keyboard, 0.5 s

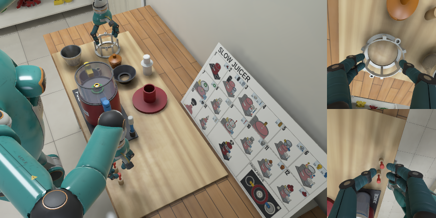R -148 901 484, -3 100 -3, -75 -5 -66, 21, tips 0 -20 145, 12 19 147, -12 18 146. L -274 922 1185, 1 100 1, -78 1 -63, 78, tips 0 49 146, 12 -45 147, -12 -46 147. Base. Camera 1007, 0 78 63, 100 0 0

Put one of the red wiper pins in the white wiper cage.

L> d1 r78 x14
